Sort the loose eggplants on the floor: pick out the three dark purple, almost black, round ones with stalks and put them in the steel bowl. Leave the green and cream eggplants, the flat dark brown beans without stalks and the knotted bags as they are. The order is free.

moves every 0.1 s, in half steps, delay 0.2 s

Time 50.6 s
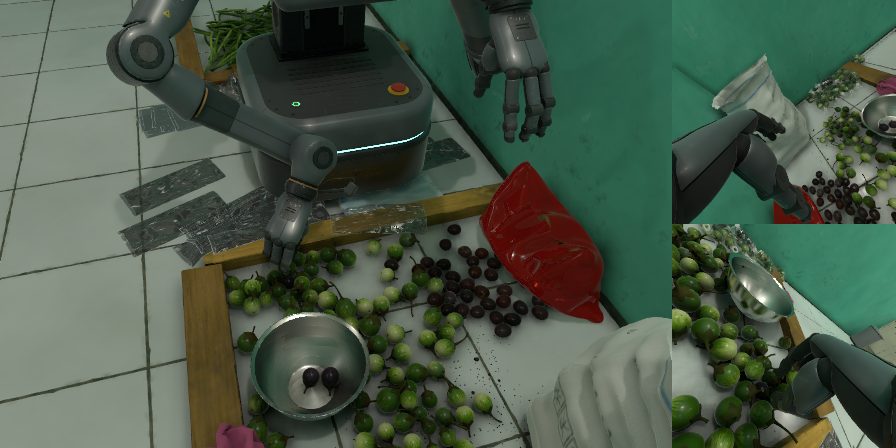C545 R479702432483598494463487408011t517527623i525566625m506543574r487541567e422605461 L563607425499600500472500596096t517513622i529394623m506393625r482393621e581623506

R500522500t500502501i500499501r500500501
R500516500t500502500i500498499
R498512500t500506499i499493498m500500498r500500498
R500510502t499500500i500500501m500501500r500499500
R500506502t499498501i500502501r500500501
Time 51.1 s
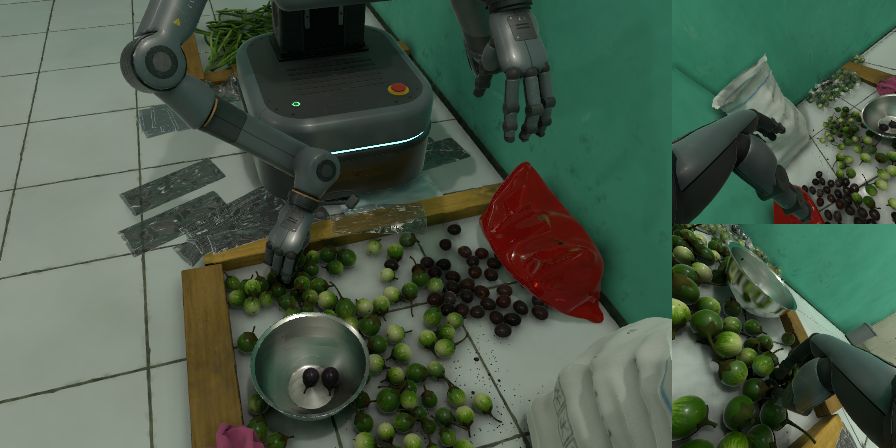C545 R479708432482598491461484409003t517532623i525560624m506543575r487540567e426610463 L563607425499600500472500596096t517513622i529394623m506393625r482393621e581623506

Rt499496502m500500501r500500501
Rt500496501
hold
hold
hold
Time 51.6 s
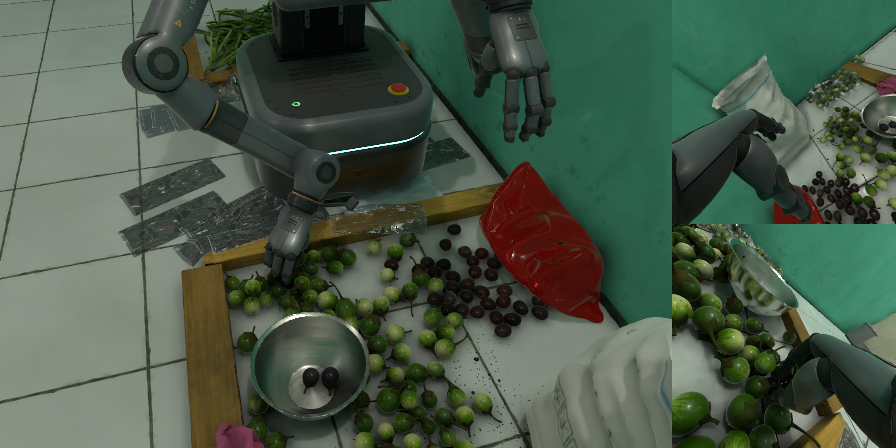C545 R479709432482598491461485409005t517531624i525561625m506544575r487540567e426611463 L563607425499600500472500596096t517513622i529394623m506393625r482393621e581623506

hold
Re508490488
Rt500500499e522474469
R502500500t500501500e536462456
R500500500e544458454
